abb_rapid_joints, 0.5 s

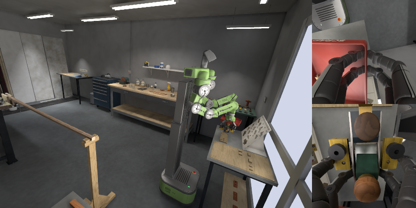R joints -45 -14 70 54 126 140 -9, 377 101 122, -1 1 -100, -100 0 1, 115, tips 18 -61 145, 18 70 146, -18 34 146, -18 -27 146. L joints 36 -36 83 67 117 151 -23, 360 400 149, 0 0 -100, 26 97 0, 0, tips 18 10 144, 18 -2 143, -18 0 143, -18 12 144. Torso joints 836. Base. Camera 301 -1441 766, -44 84 -32, 87 49 8
T_ROB_R: MoveAbsJ [-44.9,-14.4,70.1,53.6,126.3,140.3,-9.2], vmax, fine, tool0;
T_ROB_R: g_MoveTo 115.0;
T_ROB_R: Set_thumb [18.0,-61.4,145.1];
T_ROB_R: Set_index [18.4,69.7,146.3];
T_ROB_R: Set_middle [-18.4,34.1,146.3];
T_ROB_R: Set_ring [-18.4,-26.7,145.5];
T_ROB_L: MoveAbsJ [35.9,-36.0,82.6,67.5,117.3,151.0,-23.4], vmax, fine, tool0;
T_ROB_L: g_MoveTo 0.0;
T_ROB_L: Set_thumb [18.3,10.2,143.8];
T_ROB_L: Set_index [18.4,-1.9,143.4];
T_ROB_L: Set_middle [-18.4,-0.4,143.1];
T_ROB_L: Set_ring [-18.4,11.8,144.1];
Set_torso [835.5];
Set_base [0.0,0.0,0.0];

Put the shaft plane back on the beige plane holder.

T_ROB_R: MoveAbsJ [-47.3,-13.9,71.3,42.1,138.4,122.8,4.4], vmax, fine, tool0;
T_ROB_R: g_MoveTo 100.2;
T_ROB_R: Set_thumb [18.2,-17.8,142.1];
T_ROB_R: Set_index [19.4,4.0,142.1];
T_ROB_R: Set_middle [-18.4,-17.7,120.3];
T_ROB_R: Set_ring [-17.4,17.3,121.7];
T_ROB_L: MoveAbsJ [39.9,-34.6,71.5,71.8,126.4,139.5,-7.7], vmax, fine, tool0;
T_ROB_L: Set_thumb [18.0,-13.9,130.5];
T_ROB_L: Set_index [18.4,35.1,112.3];
T_ROB_L: Set_middle [-19.4,36.6,109.1];
T_ROB_L: Set_ring [-17.4,-27.3,117.1];
Set_torso [833.9];
Set_base [0.0,0.1,0.0];
